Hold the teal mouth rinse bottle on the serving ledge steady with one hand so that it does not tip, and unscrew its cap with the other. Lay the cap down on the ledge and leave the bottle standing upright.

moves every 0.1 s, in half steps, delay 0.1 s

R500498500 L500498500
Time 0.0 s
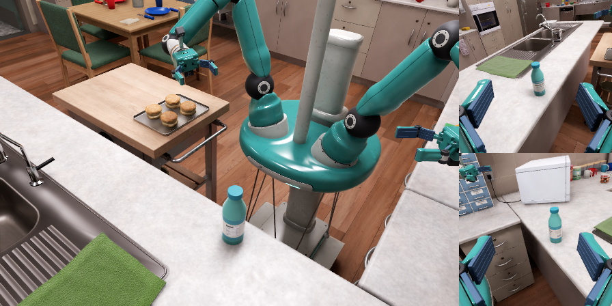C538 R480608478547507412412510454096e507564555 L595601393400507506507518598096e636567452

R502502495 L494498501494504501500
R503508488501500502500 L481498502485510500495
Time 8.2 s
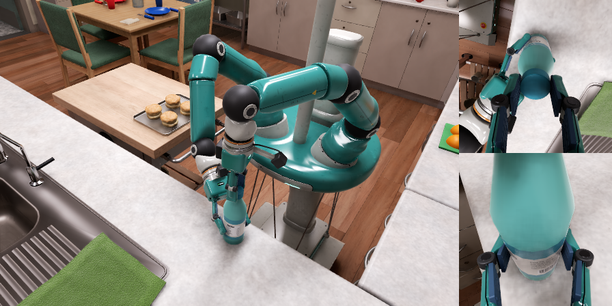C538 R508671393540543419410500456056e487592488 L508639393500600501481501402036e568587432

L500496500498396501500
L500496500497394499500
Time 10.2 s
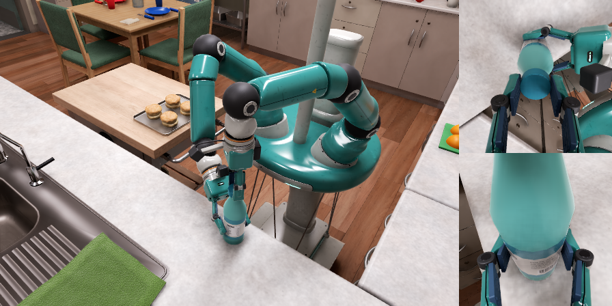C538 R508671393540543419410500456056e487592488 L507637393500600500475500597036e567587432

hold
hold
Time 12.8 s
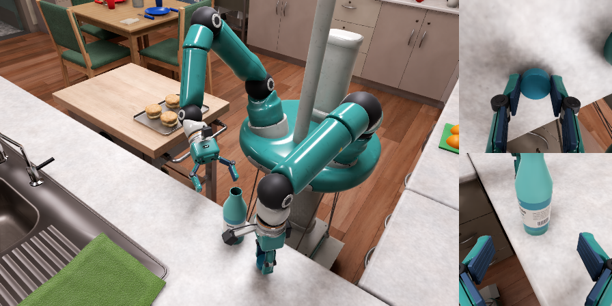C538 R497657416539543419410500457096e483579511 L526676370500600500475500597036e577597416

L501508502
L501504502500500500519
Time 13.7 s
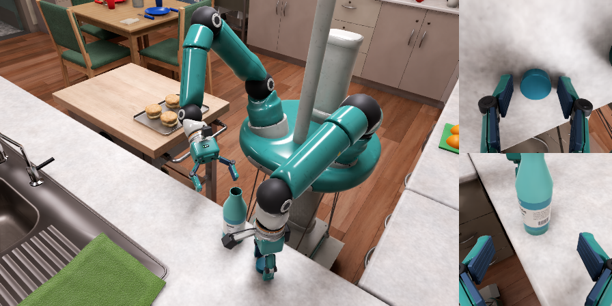C538 R497657416540543419410500456096e483579511 L526678370500600500475500597055e577598416

L503474501498500505500
L505458502496500510500
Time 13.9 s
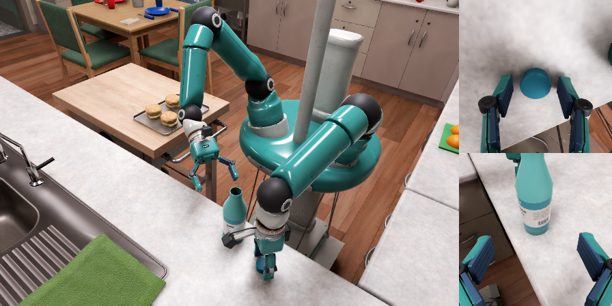C538 R497657416540543419410500456096e483579511 L526677370499600500475500597055e578596416

L506448504494500518500
L510442504493500525500
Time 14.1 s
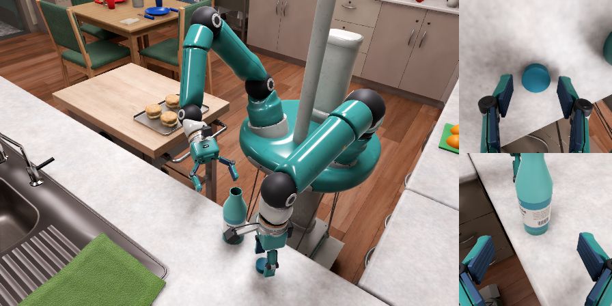C538 R497657416540543419410500456096e483579510 L526672370494600498475501597055e582591418

L518444506492500527500
L523448508491500530500
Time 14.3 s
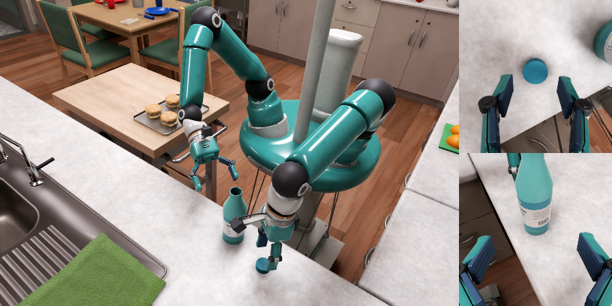C538 R497657416540543419410500456096e483579510 L528666370484599495475501597055e589585421

L525452509490500533500
L523462508492500527500
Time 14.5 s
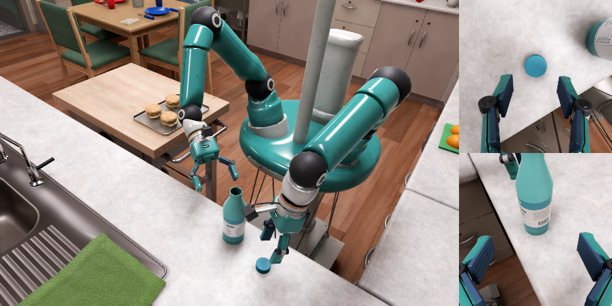C538 R497657416540543419410500456096e483579510 L530660371473596491475502597055e597580424

L518476506495500519500
L508488503498500510500
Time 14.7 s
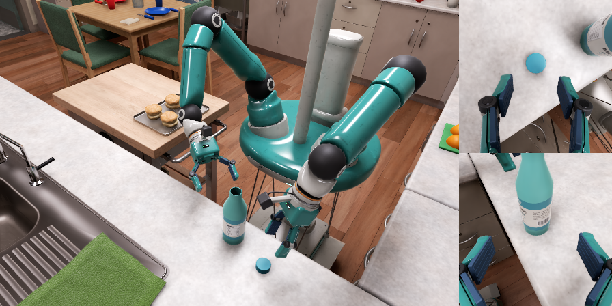C538 R497657416540543419410500456096e483579510 L532657372464592488474502597055e602577427

L503496501
L501498502500500500500
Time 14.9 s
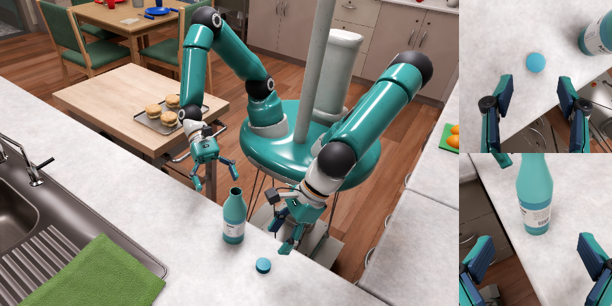C538 R497657416540543419410500456096e483579510 L533656372461591487474502597055e603576427

hold
hold
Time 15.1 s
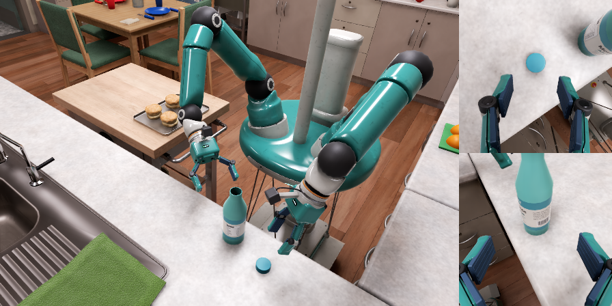C538 R497657416540543419410500456096e483579511 L533656372461591488474502597055e603576427

hold
hold
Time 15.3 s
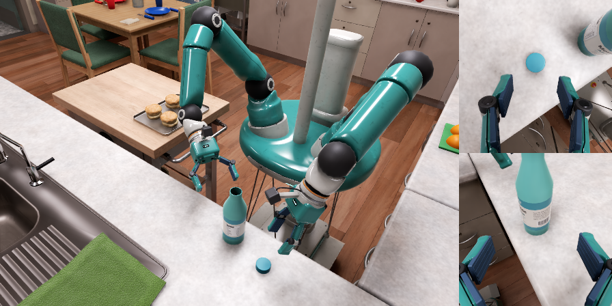C538 R497657416540543419410500456096e483579511 L533656372461591488474502597055e603576427

hold
hold
